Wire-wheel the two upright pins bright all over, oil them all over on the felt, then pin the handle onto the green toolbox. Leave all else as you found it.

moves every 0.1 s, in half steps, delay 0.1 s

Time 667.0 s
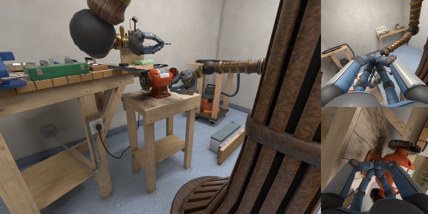C522 R522564507421551535485430570014t500482678i514499678m500516678r484502678e649507412 L501494479596504527525445420000t500510679i509500679m500491679r490500679e458489358

R533440489537460506500i505501501r496500501e585470557
R533440489539460507500t500501500m500501500r499499500e584466561
R533440489539462510500r501499500e579464562
R532442488539464512500i499500500m500499500e572460561 L505496504502500504500
R530444489539468512500i499500500e552468541 L507492514505498510500
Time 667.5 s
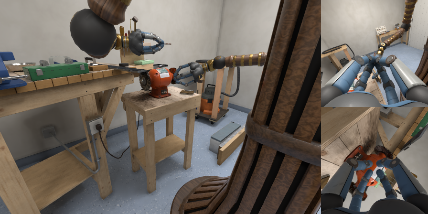C522 R530548504409537519470410532023t500479678i522499679m500522679r478501679e672499426 L502494479596505527525446420000t500510679i509500679m500491679r490500679e458489358

R529446491538472511500r501499500e520488498 L510488519507498514500
R529446488538472514500t500501501m500499500e490508463 L512488523509498518500e477478517
R533440486543470518500e482512459 L519484540514500530500
R534434484548468520500i499501500r501500500e486510473 L526480559520500541500t499483489i478500486m501523484r519500488
R539430486555468525500t500501500e486508483 L533480570522500548500t499482488i477500484m501524483r520500487
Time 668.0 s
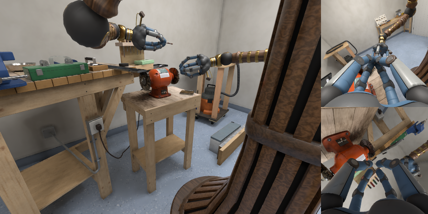C522 R538531500402521503479403487021t500480679i521499679m500520679r479500679e678495425 L505492488593522529535460415000t500510679i509500679m500491679r490500679e452483363

R543422484561466531500e481512489 L538484579523502556500t499480487i475500482m501527481r523500485
R547414482565468534500e474516494 L540490586525506560500t499478486i472500480m501530479r525500483
R547410482567470541500e460522492 L543496589523510562500t499479485
R544418482562474542500e449526496 L543504592522514563500t499479485
R533438486548482533500 L543514592519518564500t499479486m501530478r525501483
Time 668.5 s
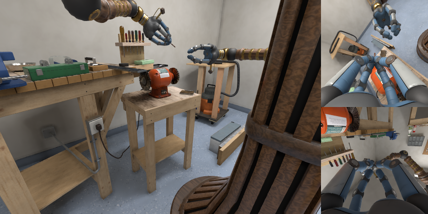C522 R550507495402495479518429432020t500480679i520500679m500520679r480500679e673498421 L515491512572561531539502408000t500509678i509500679m500490679r490500679e442464386

R522460490530490523500 L543524592515520563500
R509482492 L544530590512522563500e546406637
R501496496502498504500 L542536586508524562500e568412634
L539542581506524558500e588428625
L536546578503524552500e606442614
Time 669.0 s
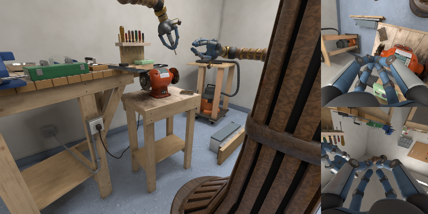C522 R554500494405486471532446422020t500480679i520500679m500520679r480500679e667501420 L526500538535590527507526404000t500509678i509500679m500491679r490500679e451439422

L529542564501522545500e606452595
L522536548500516537500e597470572
L511520525499508523500
L502506504
L495500496t499480487i474501482m501528480r524500485
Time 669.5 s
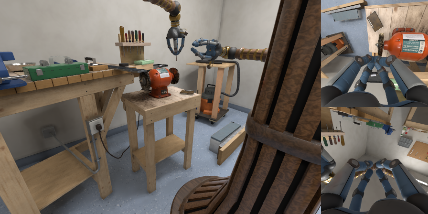C522 R554500494405486471532446422020t500480679i520500679m500520679r480500679e667501420 L532510552509597523484524404000t500509678i509500679m500491679r490500679e475428444

L497500495502500501500t499485491i481501488m501522486r517500490
Lt499485490
L501498498t499484490
R503498497 Lt499484490i480501487
hold
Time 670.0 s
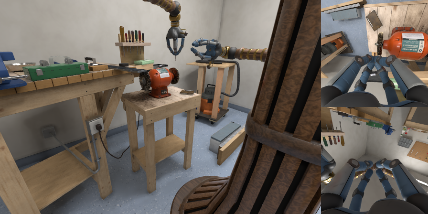C522 R554500494405486471532446422020t500480679i520500679m500520679r480500679e667501420 L531510552508597523483524404000t500510678i509500679m500490679r490500679e476428444

hold
hold
hold
hold
hold
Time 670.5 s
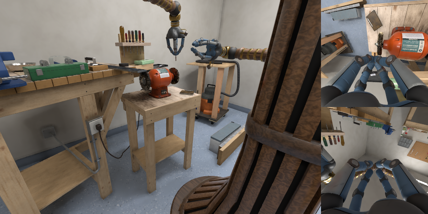C522 R554500493405486471532446422020t500480679i520500679m500520679r480500679e667501420 L531510552508597523484524404000t500510678i509500679m500490679r490500679e476428444

hold
hold
hold
Lt499484490m501522485
Lt499484490
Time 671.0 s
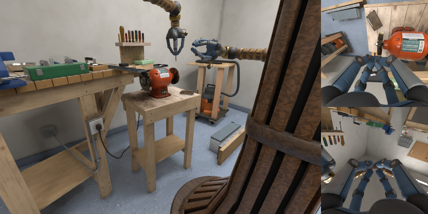C522 R554500493405486471532446422020t500480679i520500679m500520679r480500679e667501420 L531510552508597523484524404000t500510678i509500679m500490679r490500679e476428444

Lt499484490
Lt499484490
Lt499484490
Lt499484490
Lt499484490
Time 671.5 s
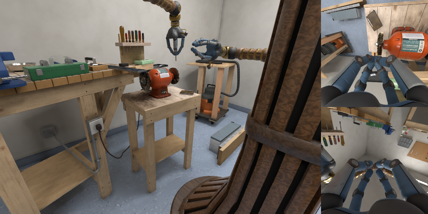C522 R554500493405486471532446422020t500480679i520500679m500520679r480500679e667501420 L531510552508597523484524404000t500510678i509500679m500490679r490500679e476428444

Lt499484490
Lt499484490
Lt499484490
Lt499484490
Lt499484490
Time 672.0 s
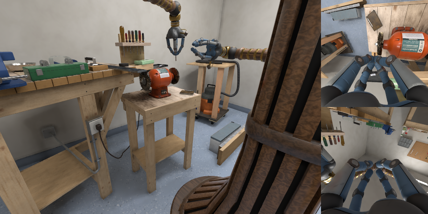C522 R554500493405486471532446422020t500480679i520500679m500520679r480500679e667501420 L531510552508597523484524404000t500510678i509500679m500490679r490500679e476428444

Lt499484490
Lt499484490
Lt499484490
L500500497502508501500t499484490
L500504497503526505500t499484490r518500489
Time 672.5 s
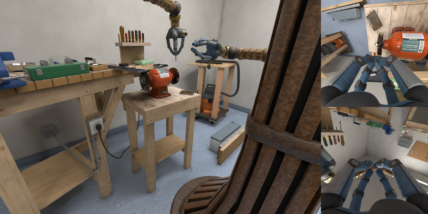C522 R554500493405486471532446422020t500480679i520500679m500520679r480500679e667501420 L531510552508597523483524405000t500510678i509500679m500490679r490500679e476428444

L501510498504548511500t498484490
L500514500506570518500t498482489i478500485m501525483r521500487e512496508
L502516501509584521500t498480487i474500482m501528480r524500484e510496506
L502516501509588521500t498479485i472500480m501530478r526501482e512496508
R500498497 L500516500507588522500t498479485e515498507
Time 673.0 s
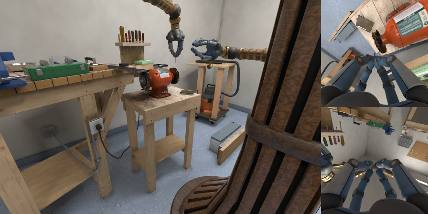C522 R554500494405486471532446422020t500480679i520500679m500520679r480500679e667501420 L532514553508597523429522434000t500509678i509500679m500490679r490500679e477427445

L499516502509588521500t498479485e513502506
L502516501507586519500t498479486e513492506
L502516501509586521500t498479486e515490510
L502514501509586521500t498479486e515496507
L500516500509584521500t498479486e515502507
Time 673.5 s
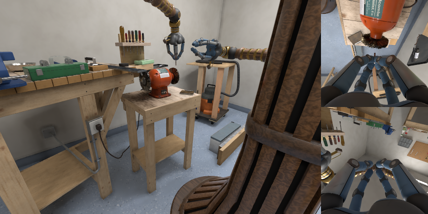C522 R554500494405486471532446422020t500480679i520500679m500520679r480500679e667501420 L532519554509597524401506512000t500509678i509500679m500490679r490500679e479426446

L500516500509584521500t498479486
L500516500509586521500t498479486
L500516500509586521500t498479486i473501480
L502516501509586521500t498479486e521504510
L502516501509584521500t498479486r526500483e521502510
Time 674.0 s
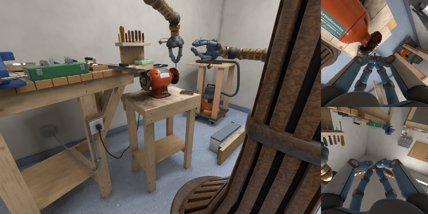C522 R554500494405486471532446422020t500480679i520500679m500520679r480500679e667501420 L532525555509597523442486581000t500509678i509500679m500490679r490500679e482427447

L502514501509582521500t498479486i473501481e517508504
L498514499507572519500t498479486e514508502
L495510496507558514500t498479486e510506506
L494504492502532507500t498479486
L492498491t498479486r526500482
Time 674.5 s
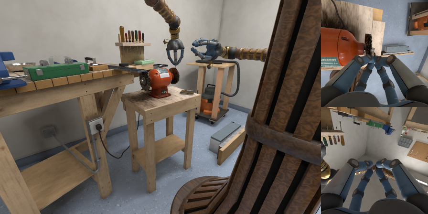C522 R554500494405486471532446422020t500480679i520500679m500520679r480500679e667501420 L532529556509597523507476597000t500509678i509500679m500490679r490500679e485428448

L494496492t498482489i477501485m501526482r522500486
L495496493500490497500t498485491i481501488m501522485r517500489
L497496495498458490500t498485490
L501498496494426482500t498485490e503538490
L501498496493410478500t498482489i478501485m501525483r520500487e510576479
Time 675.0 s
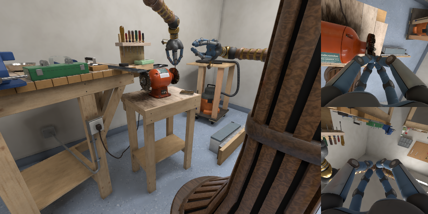C522 R554500494405486471532446422020t500480679i520500679m500520679r480500679e667501420 L531528555509597523477479595000t500510678i509500679m500490679r490500679e483431446

L501500496491404477500t498481488i475501483m501528481r523500485e521590476
L498500496491402477500t498479486i472501480m501530478r526500482e529580478
L498500496493404478500t498479485
L500500497491406479500t498479486
L500498497491406479500t498479486
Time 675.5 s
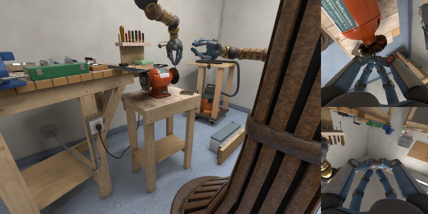C522 R554500494405486471532446422020t500480679i520500679m500520679r480500679e667501420 L530529555509597523412497546000t500509678i509500679m500490679r490500679e486447441

L501500496493406478500t498479486
L500498497493406478500t498479486
L498498496491406479500t498479486
L500498497491406479500t498479486e516508500
L501498496493406478500t498479486m500530478
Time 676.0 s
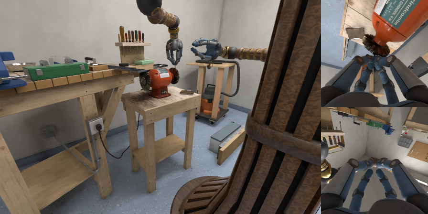C522 R554500494405486471532446422020t500480679i520500679m500520679r480500679e667501420 L530529555509597523411518458000t500509678i509500679m500490679r490500679e489453440

L500498497493406478500t498479486
L500498497493408478500t498479486
L498498496493408478500t498479486e516510500
L501498496491406479500t498479486
L500496497491406479500t498479486
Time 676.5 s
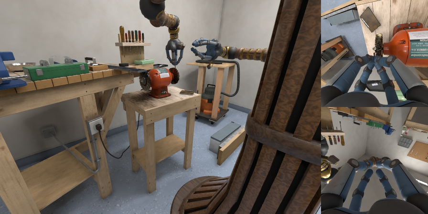C522 R554500494405486471532446422020t500480679i520500679m500520679r480500679e667501420 L530529555509597523483524405000t500509678i509500679m500490679r490500679e493457438

L500498497493406478500t498479486
L498498496493406478500t498479486
L501498496493406478500t498479486i473500481r526501483e516508500
L501498496493406478500t498479486
L500498497494408479500t498479486
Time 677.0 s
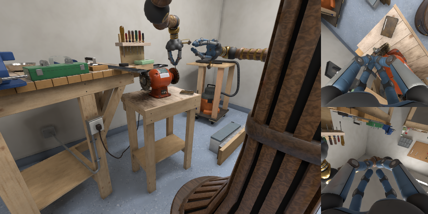C522 R554500494405486471532446422020t500480679i520500679m500520679r480500679e667501420 L531529555509597523569510429000t500509678i509500679m500490679r490500679e497461437

L500498497493408478500t498479486
L500498497493406478500t498479486
L498498496491406479500t498479486r526501482e517506501
L501498496491406479500t498479486
L500498497493406478500t498479486
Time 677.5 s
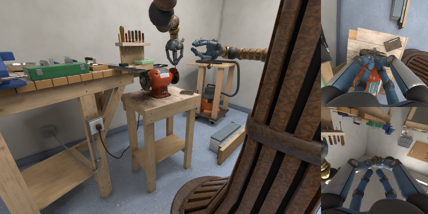C522 R554500494405486471532446422020t500480679i520500679m500520679r480500679e667501420 L531529555509597523599489511000t500509678i509500679m500490679r490500679e502465436

L500498497493408478500t498479486
L500496497496436486500t498479486
L501496496498474496500t498479486
L501498496t498479486
Lt498483489i477501485m501526483r521501486
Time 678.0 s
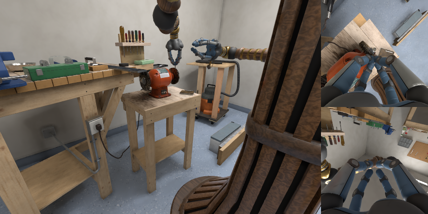C522 R554500494405486471532446422020t500480679i520500679m500520679r480500679e667501420 L531529555509597523575479563000t500509678i509500679m500490679r490500679e506467435

Lt498485491i481501488m501522486r518501489
Lt498485491m501522485
L498498496t498485491
L498496493501500498500t498485490
Lt498484490r518500489
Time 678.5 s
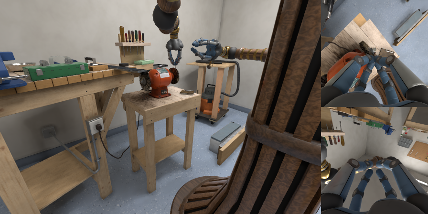C522 R554500494405486471532446422020t500480679i520500679m500520679r480500679e667501420 L530529554509597523575478562000t500510679i509500679m500490679r490500679e506468435

L498498496t498484490
Lt498484491
Lt498484491
Lt498484490i480500488
Lt498484490
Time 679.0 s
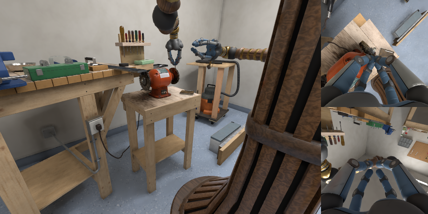C522 R554500494405486471532446422020t500480679i520500679m500520679r480500679e667501420 L530529554509597523575478562000t500510679i509500679m500490679r490500679e506468435

Lt498484490
Lt498485490i480500487m500523485
L500492494t498485490
L498484493t498485490r518501489
L496480492t498485490e492492504
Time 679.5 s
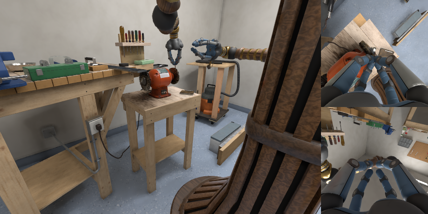C522 R554500494405486471532446422020t500480679i520500679m500520679r480500679e667501420 L530528554509597523575478562000t500510678i509500679m500490679r490500679e506468435

L498480493499502502500t498485490
L498486496504532508500t498485490
L498494496507570516500t498485490
L498498496507590522500t498483490i478500486m500525484r520501487
L500498497507594522500t498481488i475500483m500527481r523501485e478478510
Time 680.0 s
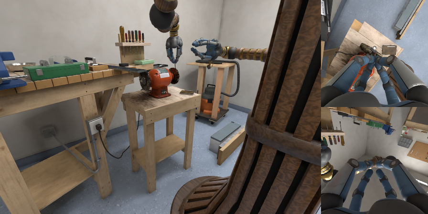C522 R554500494405486471532446422020t500480679i520500679m500520679r480500679e667501420 L530525553509597523594484531000t500510678i509500679m500490679r490500679e503467435

L500498497507594522500t498479486i472500480m500530478r526501482
L498496496507596522500t498479486
L498496496507596522500t498479486
L500496497509594521500t498479486r526500482
L500498497509594521500t498479486e481478507
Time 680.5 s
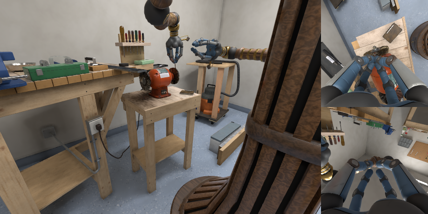C522 R554500494405486471532446422020t500480679i520500679m500520679r480500679e667501420 L530525553508597523576509436000t500509678i509500679m500490679r490500679e496462436

L498498496507594522500t498479486
L500496497507594522500t498479486
L500498497507594522500t498479486
L498498496509594523500t498479486e482478509
L498496496509594523500t498479486
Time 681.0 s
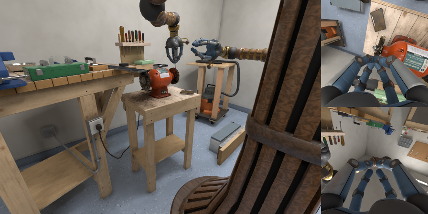C522 R554500494405486471532446422020t500480679i520500679m500520679r480500679e667501420 L530525553508597523503523403000t500509678i509500679m500490679r490500679e492458437

L498498496507594522500t498479486
L500496497507596522500t498479486
L500498497507596522500t498479486
L498498496507594522500t498479486e489476509
L498498496507594522500t498479486
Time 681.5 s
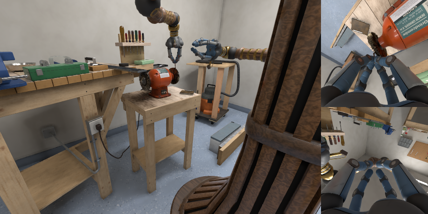C522 R554500494405486471532446422020t500480679i520500679m500520679r480500679e667501420 L530525553508597523420520443000t500509678i509500679m500490679r490500679e488454439

L498496496507594522500t498479486
L500496497509594523500t498479486i473501481m501530479
L500498497510594522500t498479486e492478509
L500498497507594522500t498479486e492470509
L498496496507594522500t498479486e492468512
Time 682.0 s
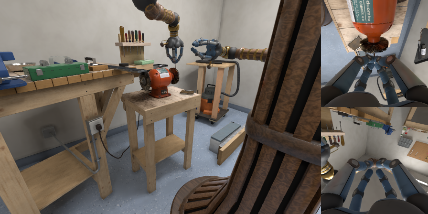C522 R554500494405486471532446422020t500480679i520500679m500520679r480500679e667501420 L530525553509597524405501530000t500509678i509500679m500490679r490500679e484448440

L498496496507592522500t498479486
L500496497509590521500t498479486
L500498497509590521500t498479486e498480509
L501498496509592521500t498479486e493456515
L501496496507592522500t498479486e495430525
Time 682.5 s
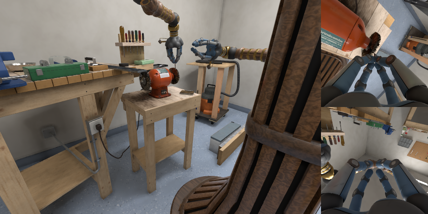C522 R554500494405486471532446422020t500480679i520500679m500520679r480500679e667501420 L530525553509597523465481592000t500509678i509500679m500490679r490500679e482442442

L498498499507582519500t498479486e499428523
L500508500504546511500t498479486
L500514500t498479486
Lt498480486m501529479
Lt498485491i481500488m501522486r518500489
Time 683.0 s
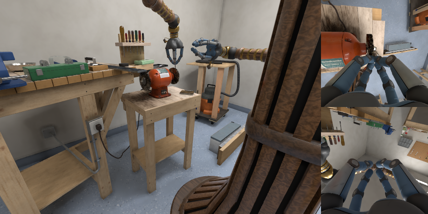C522 R554500494405486471532446422020t500480679i520500679m500520679r480500679e667501420 L530527554509597523513476596000t500509678i509500679m500490679r490500679e481430446

Lt498485491
Lt498485491
Lt498485490
L501502498t498485490
L502512501t498485490e516504503
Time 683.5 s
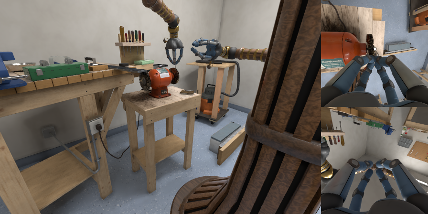C522 R554500494405486471532446422020t500480679i520500679m500520679r480500679e667501420 L530528554509597523513476596000t500510678i509500679m500490679r490500679e482431446

L503514500500482494500t498485490e516520500
L501506498496444486500t498485490e513552488
L501500496493416481500t498483490i478501486m500525484r520501487e518576479
L501500496493404478500t498481488i475501483m500527481r523501484e529584475
L500500497493400478500t498479486i472501480m500530478r526501481e538578477
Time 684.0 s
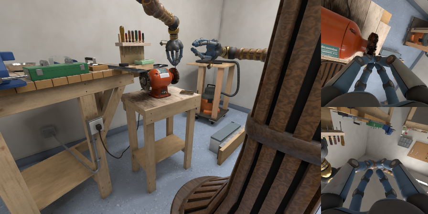C522 R554500494405486471532446422020t500480679i520500679m500520679r480500679e667501420 L531529555509597523465481592000t500510678i509500679m500490679r490500679e484441444

L498500496491402479500t498479486i472500480
L500500494491404479500t498479486r526500482
L500498497493404478500t498479486
L500498497493406478500t498479486
L498498496493406478500t498479486
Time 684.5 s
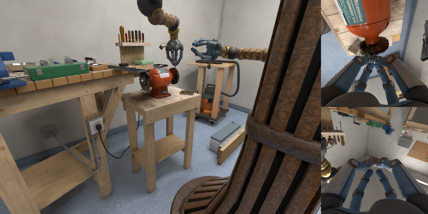C522 R554500494405486471532446422020t500480679i520500679m500520679r480500679e667501420 L531530555509597523403503526000t500509678i509500679m500491679r490500678e490454439

L500498497491406479500t498479486
L501500496491406479500t498479486
L500498497493406478500t498479486
L498498496493406478500t498479486e516508500
L498498496491404479500t498479486
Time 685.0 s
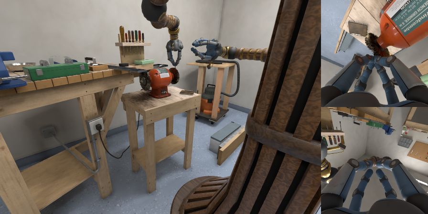C522 R554500494405486471532446422020t500480679i520500679m500520679r480500679e667501420 L531530555509597523423522439000t500509678i509500679m500491679r490500678e494459438

L500496497493404478500t498479486
L500498497493406478500t498479486
L498498496491406479500t498479486
L498498496491406479500t498479486
L500500497493406478500t498479486e516508500
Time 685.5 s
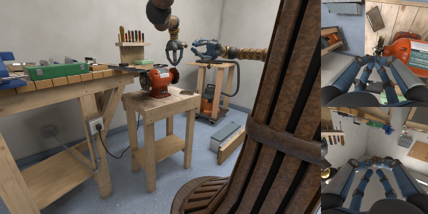C522 R554500494405486471532446422020t500480679i520500679m500520679r480500679e667501420 L531530555508597523507522403000t500510678i509500679m500491679r490500678e499463437

L498498496493406478500t498479486
L498496496493406478500t498479486
L500498497493406478500t498479486
L500498497491406479500t498479486
L501498496491404479500t498479486
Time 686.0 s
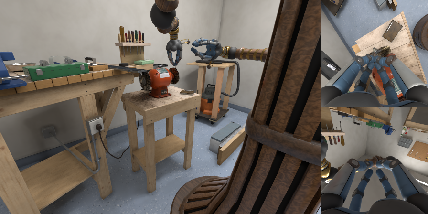C522 R554500494405486471532446422020t500480679i520500679m500520679r480500679e667501420 L530530555509597523585504447000t500509678i509500679m500491679r490500679e504466435

L500498497493404478500t498479486e518502500
L500498497493406478500t498479486
L498496496491406479500t498479486
L501498496491406479500t498479486
L500498497494406479500t498479486
